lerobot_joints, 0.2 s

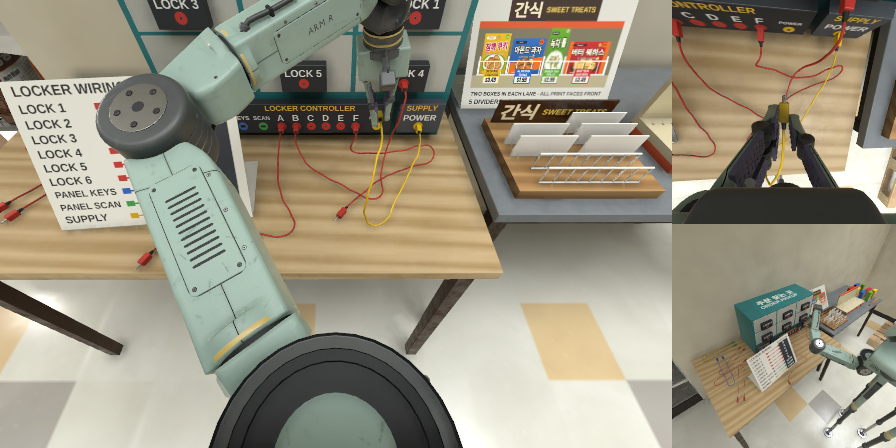R joints -39 102 76 90 -99 -94 -55, 790 -91 197, 14 -10 -98, 2 -99 10, 12. Torso joints 605. Base. Head 0 53. Camera 230 0 566, 60 0 -80, 0 -100 0
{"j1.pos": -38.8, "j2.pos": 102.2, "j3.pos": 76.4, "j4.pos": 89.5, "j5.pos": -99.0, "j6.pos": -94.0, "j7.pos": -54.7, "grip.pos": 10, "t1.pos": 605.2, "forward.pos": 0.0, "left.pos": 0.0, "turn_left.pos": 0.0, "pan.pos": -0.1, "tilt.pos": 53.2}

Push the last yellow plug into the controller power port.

{"j1.pos": -36.9, "j2.pos": 97.2, "j3.pos": 78.6, "j4.pos": 83.5, "j5.pos": -95.4, "j6.pos": -88.0, "j7.pos": -49.7, "grip.pos": 0, "t1.pos": 605.4, "forward.pos": 0.1, "left.pos": 0.0, "turn_left.pos": 0.0, "pan.pos": -0.1, "tilt.pos": 53.2}
